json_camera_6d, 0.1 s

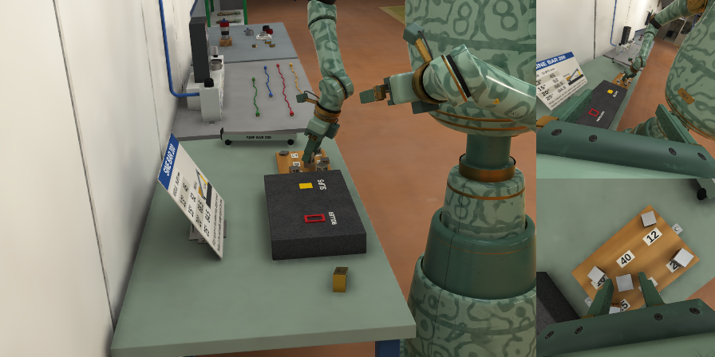R 114 -67 1765, -30 80 52, 42 -38 83, 44. L 229 -156 1149, -25 -2 97, 95 -20 24, 110. Base. Camera 674, -6 -92 -39
{"right": {"position": [0.114, -0.067, 1.765], "rotation": [-0.860, -0.459, 0.223, 0.416, -0.379, 0.827], "gripper": 0.044}, "left": {"position": [0.229, -0.156, 1.149], "rotation": [-0.188, -0.980, -0.070, 0.949, -0.199, 0.244], "gripper": 0.110}, "base": [0.000, 0.000, 0.000]}

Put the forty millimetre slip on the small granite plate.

{"right": {"position": [0.114, -0.067, 1.765], "rotation": [-0.858, -0.464, 0.223, 0.417, -0.372, 0.829], "gripper": 0.017}, "left": {"position": [0.229, -0.156, 1.149], "rotation": [-0.187, -0.980, -0.070, 0.949, -0.199, 0.244], "gripper": 0.110}, "base": [0.000, 0.000, 0.000]}
